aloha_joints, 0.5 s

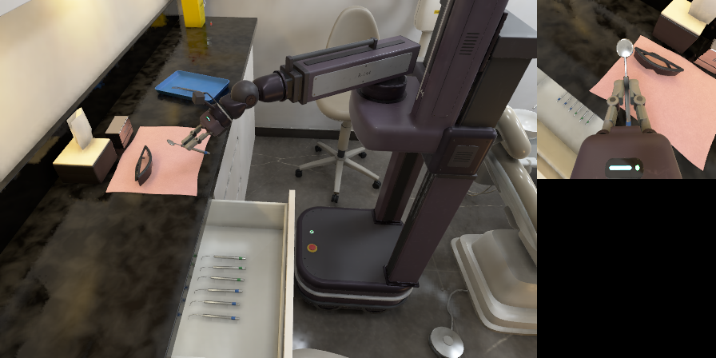R joints -31 5 3 3 -29 -13, 609 348 369, 73 48 -49, 61 -78 14, 7. Torso joints 693. Camera 353 1057 914, 5 -73 -68, -100 -7 0
[-0.549, 0.005, 0.003, 0.057, -0.515, -0.226, 0.10, 0.693]

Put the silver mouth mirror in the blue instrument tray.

[-0.371, 0.005, 0.004, -0.010, -0.506, -0.134, 0.00, 0.693]
